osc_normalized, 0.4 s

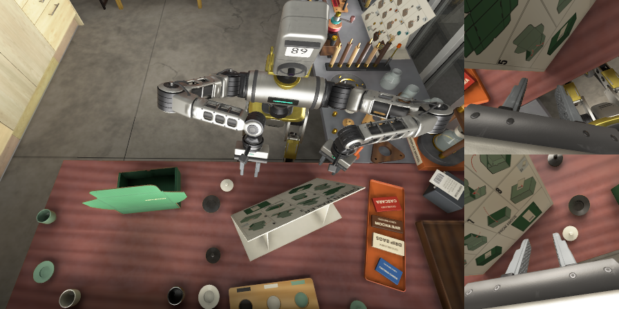R 403 -90 213, 38 0 -93, 1 -100 0, 40. L 310 208 160, 4 -1 -100, -58 -81 -2, 50. Base. Camera 750 -73 1014, -45 -10 -89, -17 99 -3

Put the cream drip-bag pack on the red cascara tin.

[0.000, 0.000, 0.000, 0.000, 0.000, 0.000, 0.27, -0.015, 0.546, -0.149, 0.011, 0.053, -0.160, -0.08, 0.000, 0.000, 0.000]
